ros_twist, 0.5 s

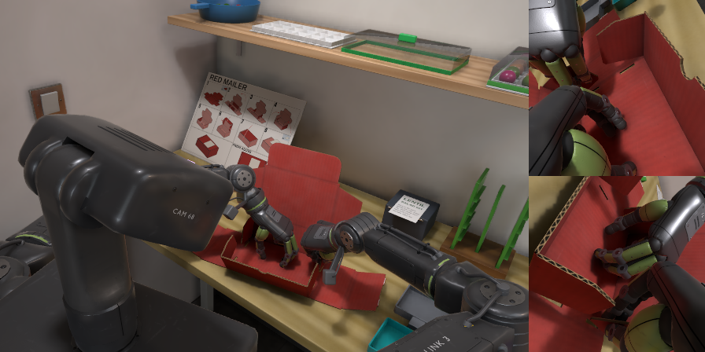R 587 -104 44, 47 -10 -88, 21 98 0, 0, tips 13 38 123, 23 49 125, 6 51 123, -10 43 56, -22 42 51. L 567 10 17, 0 1 -100, -9 100 1, 37, tips 15 -21 124, 24 -73 125, 6 -73 125, -10 -40 66, -21 -39 60. Base. Camera -199 -249 715, 81 31 -50, 39 -92 6

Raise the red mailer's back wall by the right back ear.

right_twist: {linear: {x: -0.024, y: 0.000, z: -0.033}, angular: {x: -0.01, y: -0.01, z: 0.00}}
right_gripper: {position: 0.000}
right_thumb: {thumb_x: 0.002, thumb_y: 0.002, thumb_z: -0.002}
right_index: {index_x: 0.000, index_y: -0.001, index_z: -0.002}
right_middle: {middle_x: 0.001, middle_y: 0.003, middle_z: 0.002}
right_ring: {ring_x: 0.000, ring_y: 0.000, ring_z: 0.000}
right_little: {little_x: 0.000, little_y: 0.000, little_z: 0.000}
left_twist: {linear: {x: -0.001, y: 0.000, z: 0.000}, angular: {x: 0.00, y: 0.00, z: 0.00}}
left_gripper: {position: 0.041}
left_thumb: {thumb_x: 0.000, thumb_y: 0.000, thumb_z: 0.000}
left_index: {index_x: 0.000, index_y: 0.000, index_z: 0.000}
left_middle: {middle_x: 0.000, middle_y: 0.000, middle_z: 0.000}
left_ring: {ring_x: 0.000, ring_y: 0.000, ring_z: 0.000}
left_little: {little_x: 0.000, little_y: 0.000, little_z: 0.000}
cmd_vel: {linear: {x: 0.000, y: 0.000}, angular: {z: 0.000}}
